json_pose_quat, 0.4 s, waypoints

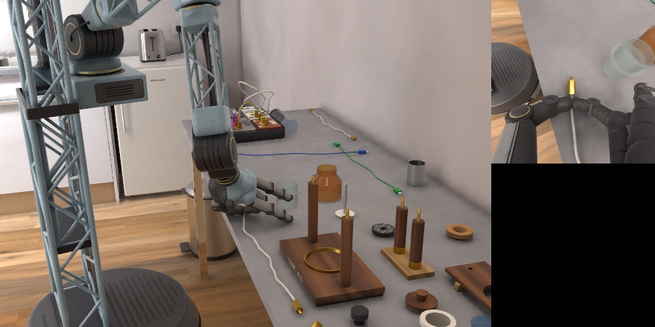R 294 -504 15, 44 43 -78, 80 -59 13, 0, tips 0 -12 159, 30 112 167, 0 7 161, -30 112 167. Base. Camera -250 -1659 599, 41 85 -33, 90 -44 -3
{"arm": {"position": [0.294, -0.504, 0.015], "rotation": [0.092, -0.833, -0.445, -0.315], "gripper": 0.000, "thumb": [0.000, -0.012, 0.159], "index": [0.030, 0.112, 0.167], "middle": [0.000, 0.007, 0.161], "ring": [-0.030, 0.112, 0.167]}, "base": [0.000, 0.000, 0.000]}

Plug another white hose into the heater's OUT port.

{"arm": {"position": [0.294, -0.505, 0.050], "rotation": [0.093, -0.833, -0.445, -0.315], "thumb": [0.000, -0.007, 0.156], "index": [0.030, 0.106, 0.171], "middle": [0.000, -0.001, 0.157], "ring": [-0.030, 0.099, 0.175]}}
